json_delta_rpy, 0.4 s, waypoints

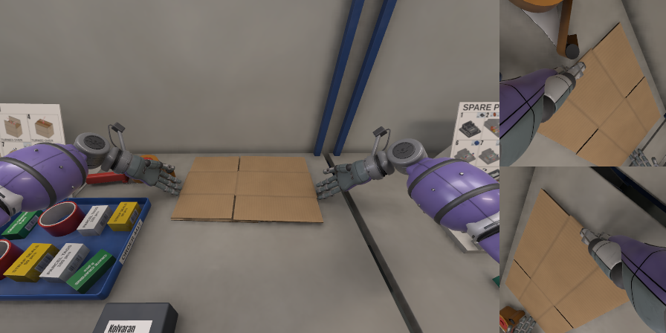R 606 -180 108, 6 99 -15, 34 -16 -93, 29, tips 56 104 74, 27 143 97, 5 153 103, -18 145 97. L 609 226 108, 4 -99 -14, -35 -14 93, 30, tips 56 -104 75, 26 -143 96, 5 -153 102, -18 -145 97. Base. Head 2 40. Camera 170 2 506, 77 2 -64, 3 -100 0

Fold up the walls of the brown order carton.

{"right": {"position": {"x": -0.5, "y": 18.9, "z": 12.9}, "rotation": {"roll": 0.2, "pitch": 0.5, "yaw": 0.3}, "thumb": {"thumb_x": 0.0, "thumb_y": 0.0, "thumb_z": 0.1}, "middle": {"middle_x": -2.4, "middle_y": 2.1, "middle_z": -4.4}, "ring": {"ring_x": -0.5, "ring_y": 1.7, "ring_z": -1.4}}, "left": {"position": {"x": -0.6, "y": -15.9, "z": -1.3}, "rotation": {"roll": -1.6, "pitch": 0.3, "yaw": 0.0}, "grip": 0.32, "thumb": {"thumb_x": 0.1, "thumb_y": -0.4, "thumb_z": 0.3}, "middle": {"middle_x": -2.9, "middle_y": -2.1, "middle_z": -2.6}, "ring": {"ring_x": 0.2, "ring_y": 0.5, "ring_z": 0.4}}, "base": {"forward": 0.0, "left": 0.2, "turn_left": 0.0}}
